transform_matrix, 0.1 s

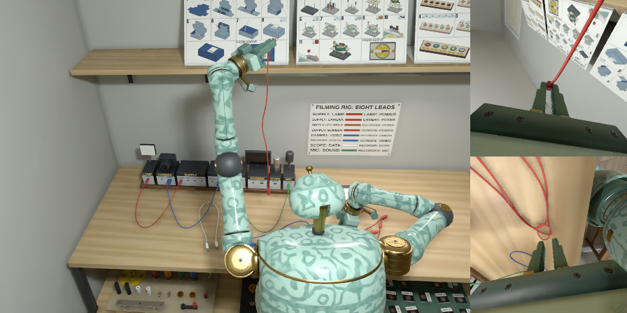R 383 -146 102, 0 27 -96, -100 1 0, 16. L 514 120 829, 57 -77 28, 82 56 -11, 11. Base. Camera -747 218 1262, 82 2 -57, 0 -100 -4
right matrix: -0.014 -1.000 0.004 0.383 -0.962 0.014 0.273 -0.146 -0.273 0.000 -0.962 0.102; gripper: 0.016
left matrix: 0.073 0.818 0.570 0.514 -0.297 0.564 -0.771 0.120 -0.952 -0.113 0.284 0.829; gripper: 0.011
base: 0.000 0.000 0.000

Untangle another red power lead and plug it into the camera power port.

right matrix: -0.014 -1.000 0.003 0.383 -0.962 0.014 0.273 -0.146 -0.273 0.000 -0.962 0.102
left matrix: 0.073 0.818 0.571 0.515 -0.297 0.564 -0.770 0.120 -0.952 -0.114 0.284 0.828; gripper: 0.000
